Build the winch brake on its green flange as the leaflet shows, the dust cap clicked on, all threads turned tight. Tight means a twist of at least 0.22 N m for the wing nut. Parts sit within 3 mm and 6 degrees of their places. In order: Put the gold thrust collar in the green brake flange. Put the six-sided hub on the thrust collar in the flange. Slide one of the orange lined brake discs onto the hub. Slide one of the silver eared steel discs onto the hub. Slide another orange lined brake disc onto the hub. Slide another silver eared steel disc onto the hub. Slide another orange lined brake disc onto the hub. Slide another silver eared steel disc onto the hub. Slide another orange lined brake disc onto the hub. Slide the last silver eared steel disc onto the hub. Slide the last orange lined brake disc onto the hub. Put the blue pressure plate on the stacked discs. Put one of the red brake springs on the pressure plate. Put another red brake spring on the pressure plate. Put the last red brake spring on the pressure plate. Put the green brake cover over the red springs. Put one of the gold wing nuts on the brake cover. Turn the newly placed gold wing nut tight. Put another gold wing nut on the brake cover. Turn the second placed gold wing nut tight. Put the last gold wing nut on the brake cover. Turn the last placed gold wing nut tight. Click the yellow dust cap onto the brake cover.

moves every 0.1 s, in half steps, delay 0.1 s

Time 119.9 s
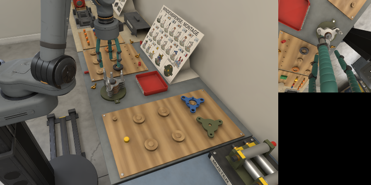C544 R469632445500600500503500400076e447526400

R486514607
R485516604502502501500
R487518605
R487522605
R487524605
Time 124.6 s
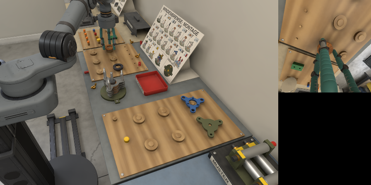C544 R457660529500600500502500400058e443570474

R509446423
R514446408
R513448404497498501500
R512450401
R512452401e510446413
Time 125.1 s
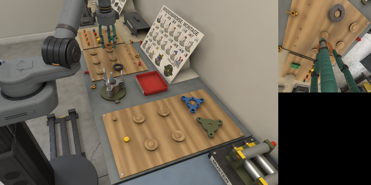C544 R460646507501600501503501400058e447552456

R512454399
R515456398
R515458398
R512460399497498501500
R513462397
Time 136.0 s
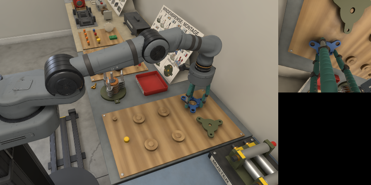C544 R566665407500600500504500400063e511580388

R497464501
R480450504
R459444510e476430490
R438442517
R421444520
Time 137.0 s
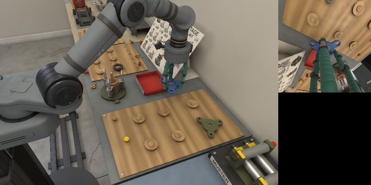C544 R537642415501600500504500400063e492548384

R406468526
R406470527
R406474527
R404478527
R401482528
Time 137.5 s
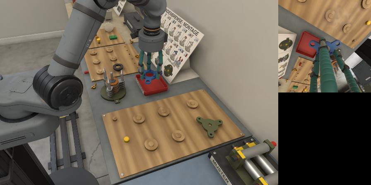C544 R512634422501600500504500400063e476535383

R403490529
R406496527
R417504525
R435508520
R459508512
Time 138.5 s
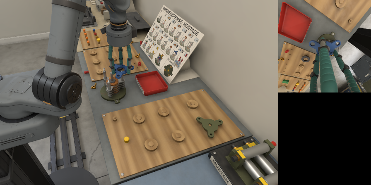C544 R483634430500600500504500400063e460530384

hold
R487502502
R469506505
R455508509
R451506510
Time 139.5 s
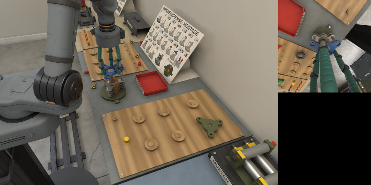C544 R471636433500600500504500400063e455529386

hold
hold
R500500500
R500502500
R500506500
R500508500
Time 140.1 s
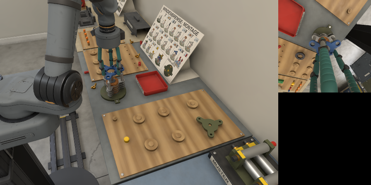C544 R471637433500600500504500400063e455529387

R500510500
R500510500
R500510500
R500510500
R500510500
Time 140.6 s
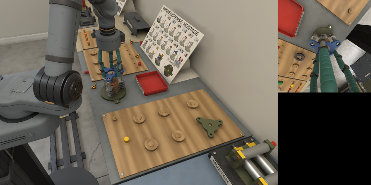C544 R471640433500600500504500400063e456530388

R500510500
R500510500
R500510500
R500508500
R500508500
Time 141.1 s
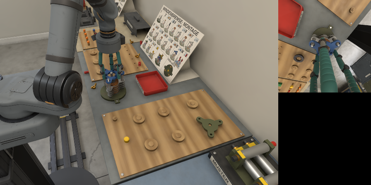C544 R471643433500600500504500400063e456532389

R500508500
hold
hold
hold
R500508500
R500520500
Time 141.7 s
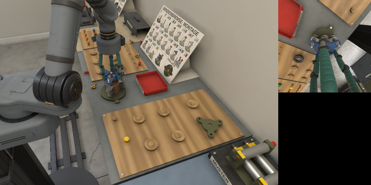C544 R471644433500600500504500400063e456532390

R500526500
R500526500
R500520500
R500510500501500498510
hold
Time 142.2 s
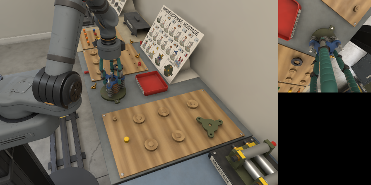C544 R471651433500600500504500400063e457535393

R500500500
hold
R500498500
R500478500
R500454500
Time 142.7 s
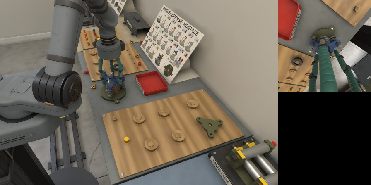C544 R471650433500600500504500400073e457535393

R500432500
R497422501500494500460
R486438510501468490460
R473462521502440480460
R454492534500424473464
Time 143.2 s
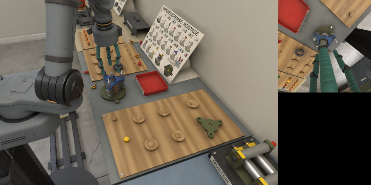C544 R469634434505600502520501402062e453528385

R446514540497422470500
R445528542492424470500
R446532540490426470500
R446536540489426469500
R446536538485428468500
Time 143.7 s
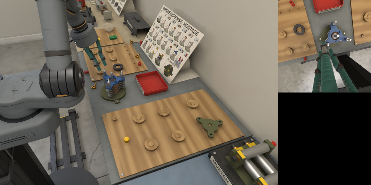C544 R454639445529595509578482439030e441528393

R446536538481430467500
R446536538477432466500
R448536538474432463500e421546559
R448538538472434462500
R446538538468436463500
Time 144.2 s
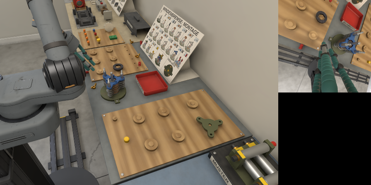C544 R440649455551584516585448504030e422538410

R446536540466440462500
R448536540462442461500
R448534538460444459500
R452528533457446457500
R458520529454448459500
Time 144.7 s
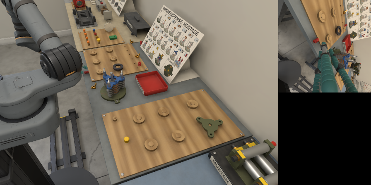C544 R425659465570568522543436564030e396554427

R470514522452452458500
R481506515454456459500
R489502507470474474500
hold
R503500499500498500500
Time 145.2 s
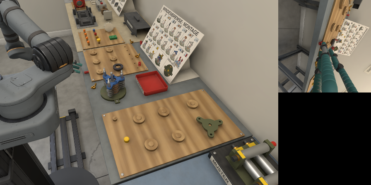C544 R419661470581553526498458591030e377567435

hold
hold
hold
hold
R511506504
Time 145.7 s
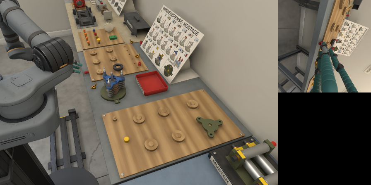C544 R419661470580553527497458591030e377567435

R520514508500502500500
R528520511
R530520511500502500500
R522514509
R513510504
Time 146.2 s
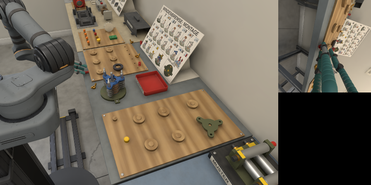C544 R426665472581553526499458591030e380570438

R506504502
hold
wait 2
R500502500
R500504500
R500504500
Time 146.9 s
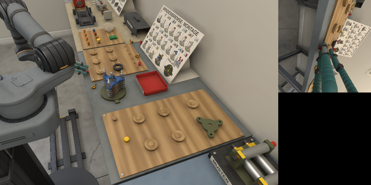C544 R427666472581553526499458591030e381571439

R500506500
R500506500
R500506500
R500506500
R500500500
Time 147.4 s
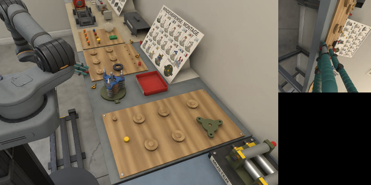C544 R427667472581553526499457590030e380572439

hold
hold
R500500500
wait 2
R498500499
R499498497500500500483
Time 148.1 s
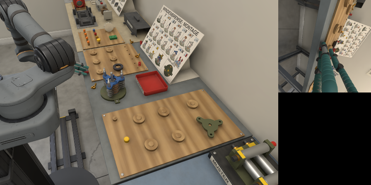C544 R427667472581553526499458591030e381572439

R499502497
R500504500
R500504500
hold
hold
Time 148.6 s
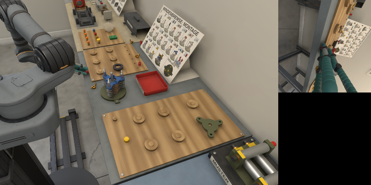C544 R426668472581553526499458591018e380573439

R500488500500500500494
R500474500503502503500
R506470502515520519500
R515474505526538537500
R533478514530544547500
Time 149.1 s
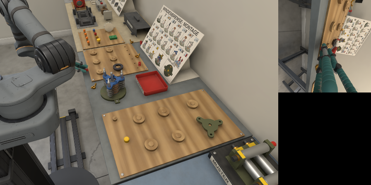C544 R427663472578559523512451587018e384567438

R551484524526544550500
R561494532523544555500
R568502536520542558500
R570508538519538560500
R566512537517534562500
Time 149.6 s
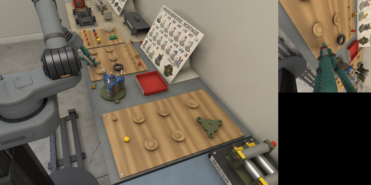C544 R442661480548587512567455559018e415551436

R551512530512528562500
R538512526510524562500
R523512520508522561500e605516486
R511510512508518563500e603534479
R500504508507512552500
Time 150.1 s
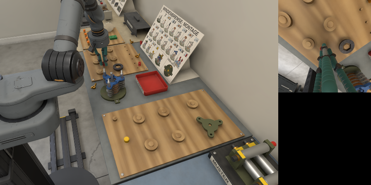C544 R454664487498599514594497535018e446549434

R496500507506504527500
hold
R492502498
hold
R501502498
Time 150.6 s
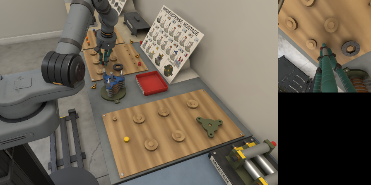C544 R453664488481597518594513532018e457553431

R500504500499500502500
R498506499
R498506499
R500500500
hold
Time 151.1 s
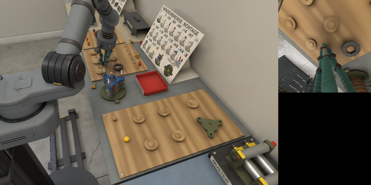C544 R453664487480596518594513532018e457554432

hold
hold
hold
hold
R500500500500500500512
hold
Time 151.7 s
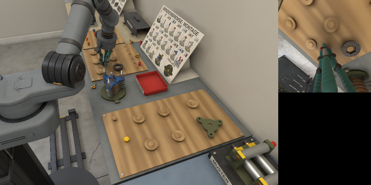C544 R453664487480596517594513532018e457554432

hold
hold
hold
R498498499492500491500
R496496501481500480500
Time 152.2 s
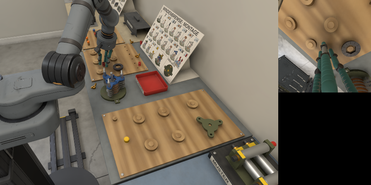C544 R454664487481597517594513532030e457554432

R492494506477500474500
R494494506477500472500
R499496504483500480500
hold
R502500501499500497500
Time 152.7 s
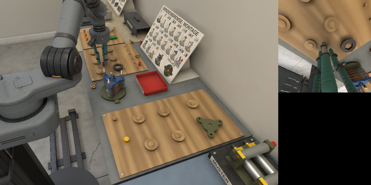C544 R452663488499600500595501531030e446553441

hold
R500500500
R500506500
R499512502
R499514502
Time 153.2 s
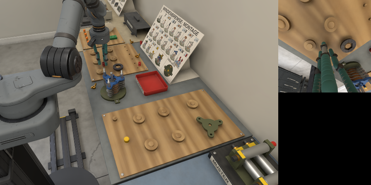C544 R452664488500600500595500531030e446554442

R499512502
R499506502
hold
hold
R500500500501500498470
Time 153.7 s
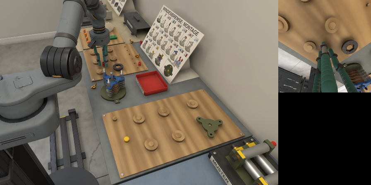C544 R452666489500600500595500531030e446555443

hold
R500500500500500500500
hold
hold
hold
